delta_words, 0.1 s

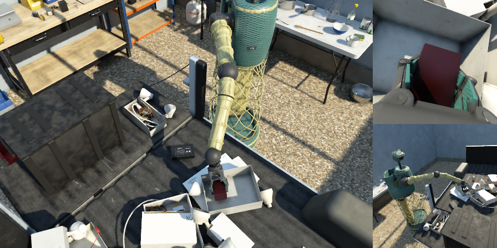R 163 1478 784, 18 92 -35, -98 15 -13, 70. Camera 1597, -1 76 65, 100 1 0

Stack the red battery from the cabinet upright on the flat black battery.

R left 6 up 51 near 1 tipaway 0 close 10
